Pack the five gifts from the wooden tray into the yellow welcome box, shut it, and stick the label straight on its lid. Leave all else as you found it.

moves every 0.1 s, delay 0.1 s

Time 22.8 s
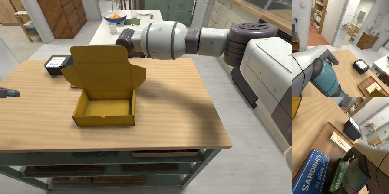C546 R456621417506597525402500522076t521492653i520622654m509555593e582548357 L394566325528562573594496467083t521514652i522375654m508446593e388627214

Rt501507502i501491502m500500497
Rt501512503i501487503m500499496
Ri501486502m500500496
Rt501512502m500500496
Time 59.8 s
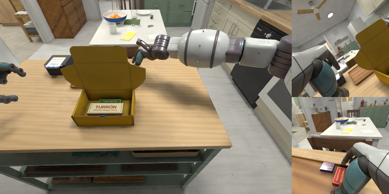C546 R484614427442582498499501600054t521508653i521609655m509555593e615551345 L394576339513582556481557420042t521485653i521399655m508446593e345549180

R500509502
R500505498
R500501494
R500500490
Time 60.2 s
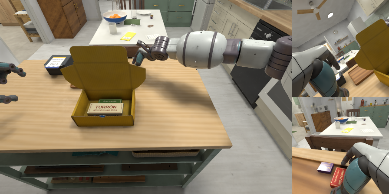C546 R484617428442582498499501600054t521508653i521608654m509555593e614552345 L393576339513582556481557420042t521485653i521399655m508446593e345549180

R500500487
R500500487
R500500490
hold
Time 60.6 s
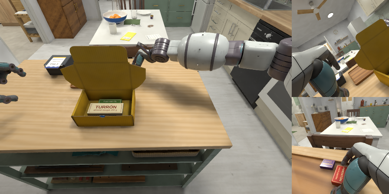C546 R484617424442582499499501600054t521508653i521608654m509555593e616553344 L393576339513582556481557420042t521485653i521399655m508446593e345549180

R500500501
R500500505
R500500506
hold
